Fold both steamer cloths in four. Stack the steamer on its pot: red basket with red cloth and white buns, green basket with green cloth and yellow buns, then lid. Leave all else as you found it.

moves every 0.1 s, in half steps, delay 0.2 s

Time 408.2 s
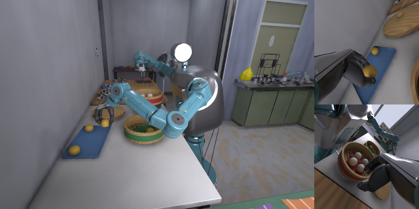C522 R469571572500600500519500402040t515519624i521574625m504574625e510550638 L439597426495600500594504466040t515481625i521426626m504426625e523579389

L603502529503524499500
L597510527502522496500
L591522526502520496500
L576536522501516498500
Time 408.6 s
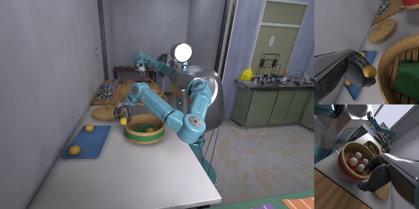C522 R470571572500600500519500402040t515519624i521574625m504574625e510550638 L461597432495600501587504451039t515481624i521427625m504427625e539578381

L558548517501514498500
L535554511
L515556505503504499500
L504560502
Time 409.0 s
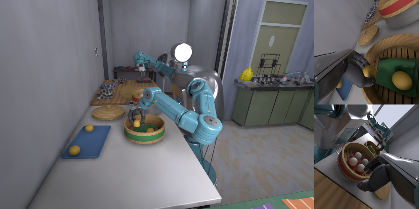C522 R470571572500600500519500402040t515519624i521574625m504574625e510550638 L477604437496600501581504441039t515481624i521427625m504427625e552575377

L503558499
L502538501
L500514500
hold
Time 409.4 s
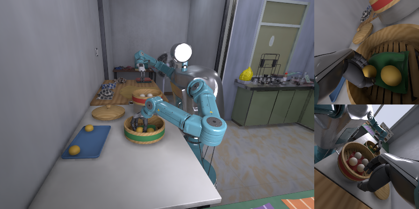C522 R469571572500600500519500402040t515519624i521574625m504574625e510550638 L480616437497600502579504439039t515481624i521427625m504427625e556577377

hold
hold
Lt500498500i500501500
Lt500502500i500497500m500496500
Lt500507500i500492500m500492500
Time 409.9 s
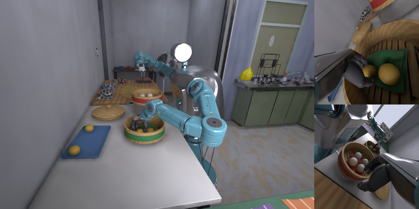C522 R469571572500600500519500402040t515519624i521574625m504574625e510550638 L480618437497600502579504439039t515481624i521427625m504427625e556577377

Lt500508500i500491500m500491500
hold
hold
hold
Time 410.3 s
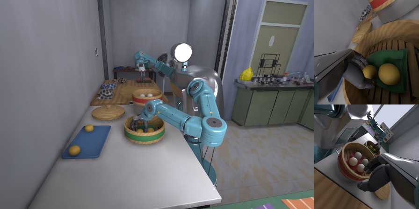C522 R469571572500600500519500402040t515519624i521574625m504574625e510550638 L480617437497600502579504439053t515487624i522419625m504419625e556577377

hold
L500486500
L500462500
L497444501
L496442500
